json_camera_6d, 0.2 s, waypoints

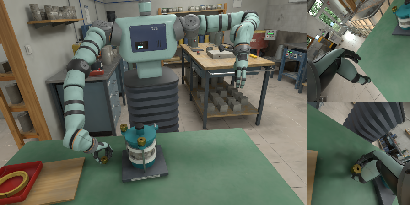R -217 249 819, 6 91 42, 58 -37 72, 21, tips 13 24 103, 20 58 105, 3 56 104. L 346 -82 773, 7 90 42, 18 -43 89, 56, tips 13 -5 105, 21 -73 106, 6 -73 105. Base. Camera 574, -7 -91 -42
{"right": {"position": [-0.217, 0.249, 0.819], "rotation": [-0.809, -0.199, 0.553, 0.584, -0.375, 0.720], "gripper": 0.021, "thumb": [0.013, 0.024, 0.103], "index": [0.020, 0.058, 0.105], "middle": [0.003, 0.056, 0.104]}, "left": {"position": [0.346, -0.082, 0.773], "rotation": [-0.981, -0.015, 0.192, 0.180, -0.426, 0.887], "gripper": 0.056, "thumb": [0.013, -0.005, 0.105], "index": [0.021, -0.073, 0.106], "middle": [0.006, -0.073, 0.105]}, "base": [0.000, 0.000, 0.000]}

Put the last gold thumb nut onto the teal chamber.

{"right": {"position": [-0.217, 0.247, 0.818], "rotation": [-0.807, -0.199, 0.556, 0.587, -0.369, 0.720], "gripper": 0.007, "thumb": [0.014, 0.038, 0.099], "index": [0.018, 0.049, 0.103], "middle": [0.005, 0.049, 0.102]}, "left": {"position": [0.345, -0.082, 0.773], "rotation": [-0.982, -0.014, 0.189, 0.177, -0.425, 0.888], "gripper": 0.056, "thumb": [0.013, -0.005, 0.105], "index": [0.021, -0.073, 0.106], "middle": [0.006, -0.073, 0.105]}, "base": [0.000, 0.000, 0.000]}
